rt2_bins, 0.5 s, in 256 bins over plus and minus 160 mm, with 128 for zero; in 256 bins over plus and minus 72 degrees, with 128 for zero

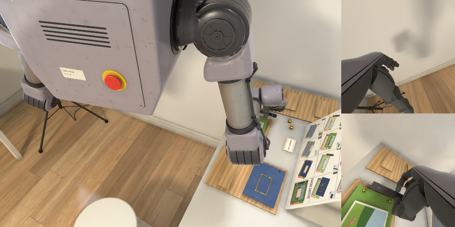R 432 -416 791, 0 0 -100, 93 -36 0, 6, tips 16 30 109, 22 57 110, 5 45 63, -12 43 55, -28 40 51. L 487 386 893, 0 0 -100, -100 0 0, 96, tips 15 12 123, 26 -105 124, 5 -106 125, -16 -106 122, -40 -102 103. Base. Camera -405 -270 1619, 65 23 -73, 29 -96 -5

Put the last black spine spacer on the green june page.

0 127 137 124 128 127 128 255 128 128 128 128 128 128 128 128 128 128 128 128 128 128 128 128 128 128 128 128 128 0 128 128 128 128 128 128 128 128 128 128 128 128 128 128 128 128 128 128
